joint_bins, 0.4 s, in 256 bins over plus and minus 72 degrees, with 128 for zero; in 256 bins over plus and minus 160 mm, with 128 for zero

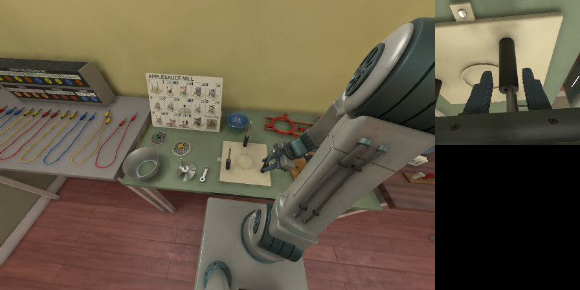R joints 14 11 -12 143 39 48 31, 328 -20 75, -1 48 -88, -100 -2 0, 35. Torso joints 450. Base. Camera -4 159 651, 58 7 -81, 12 -99 0

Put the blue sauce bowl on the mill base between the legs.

127 119 127 125 120 136 139 82 128 128 128 128
